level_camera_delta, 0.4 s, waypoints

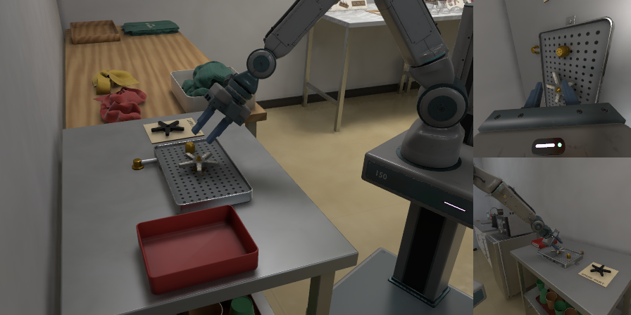R -82 461 968, -64 74 -21, 68 67 29, 39. Camera 561, 0 48 88, 100 0 0

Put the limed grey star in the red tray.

R517502477554476516500
